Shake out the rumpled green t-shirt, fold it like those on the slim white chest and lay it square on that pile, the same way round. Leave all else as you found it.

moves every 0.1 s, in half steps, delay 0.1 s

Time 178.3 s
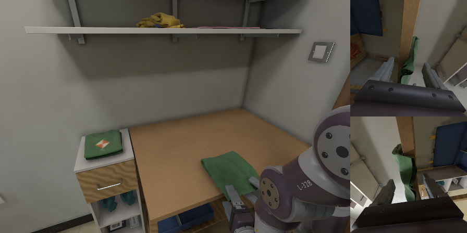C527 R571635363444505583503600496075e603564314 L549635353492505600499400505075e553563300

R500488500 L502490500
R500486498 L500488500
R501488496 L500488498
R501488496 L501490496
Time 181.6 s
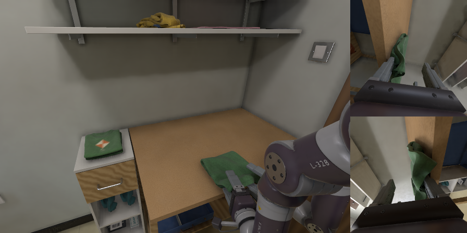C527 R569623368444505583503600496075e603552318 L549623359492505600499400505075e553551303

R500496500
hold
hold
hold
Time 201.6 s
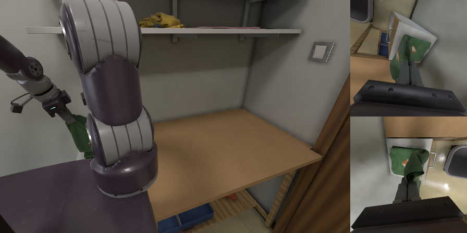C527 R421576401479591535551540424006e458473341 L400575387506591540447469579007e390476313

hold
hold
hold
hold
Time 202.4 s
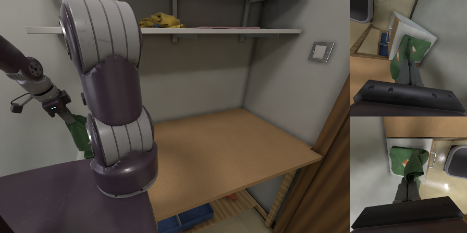C527 R421576401479591534551540424006e458473340 L400575387506591540447469579007e390476313

R500488490502492498500 L508488481499492496500
R500488490500492498500 L508490481499492496500
R500490490500492498500 L506490483499490494500
R500492492502492498500 L505492485499492494500
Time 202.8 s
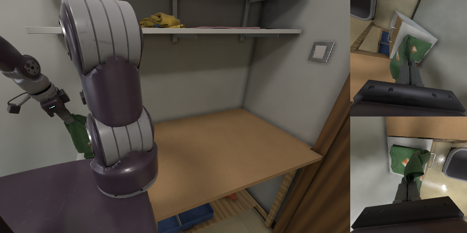C527 R421574399478591534556540428006e459472338 L401573384506591540441471575006e390474309

R499500496 L504500491498494498500
R500508498 L500508498
R500514500 L500514502500500500500
R500514502 L500514502
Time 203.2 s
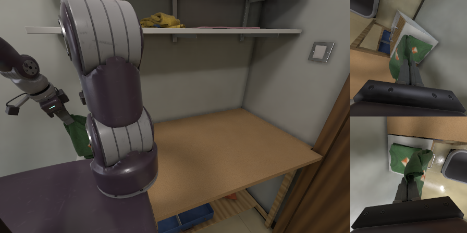C527 R421575398478591534559541430006e459472338 L402574382506592540438472573006e390474309

R499510506500502500500 L496510507500502500500
R496506511500504500500 L493506515502504502500
R493508521500508502500 L489506524501506504500
R490510529499510504500 L485508534501510506500
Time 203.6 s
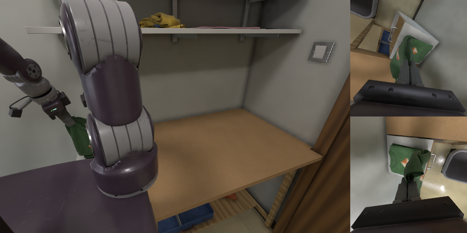C527 R420577400478591534557540429006e458474341 L401576385506591540440472575006e390476312

R489512532497512503500 L482512537502510509500
R489514530497510503500 L482512535503510507500
R490514529499510504500 L485512534503508507500
R490514527499510504500 L485514532503508507500
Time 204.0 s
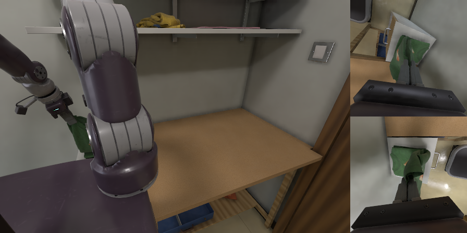C527 R417581408479592534550540423006e454478349 L397580394505592540448468579006e389480321

R490516527500510502500 L485516532501508506500
R488516526500510502500 L485516534501508506500
R488518526499508504500 L485518534501508506500
R490520527499506504500 L485520532501508504500
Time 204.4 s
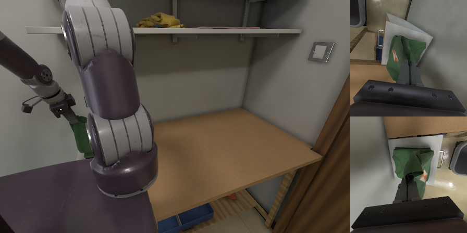C527 R415585414480592534544540419006e451481353 L394583401503592540454466582006e389483326

R491522525500506502500 L486520530501508504500
R491522523500506500500 L487520530501506504500
R492522521500506500500 L487524530501504504500
R492524521500506502500 L488526528499504504500
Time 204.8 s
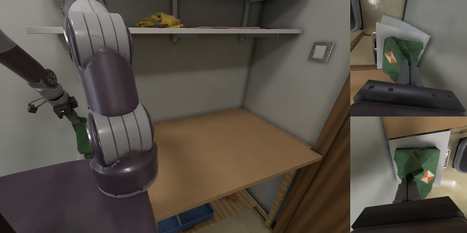C527 R413590420480592534539540417006e448487360 L391589409502592540460464584006e387490335

R491524523498506502500 L488526526499506504500
R493524523498506502500 L488526526501506504500
R493524521 L488526528499504504500
R492522521500504500500 L490526527
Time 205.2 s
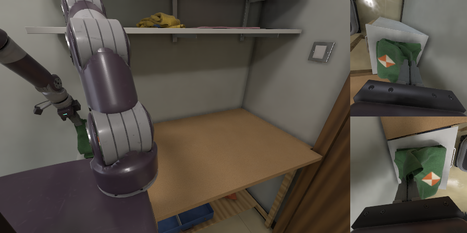C527 R411597426481592533535538415006e445493365 L388595416501592539464464586006e386497341

R491522523498504500500 L490526527500502502500
R491524523 L488526526500502502500
R492524521498502500500 L488528526498502502500
R490522520498504500500 L491528525498502502500
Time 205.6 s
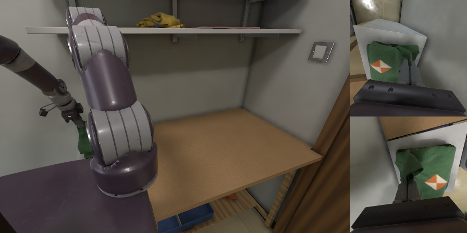C527 R409602431482593532534537413006e443500370 L386601422500593537466465587006e385505347

R492516517 L492522519500502502500
R496512511 L494514511500502502500
R497504503500500500500 L497504503
L500500500
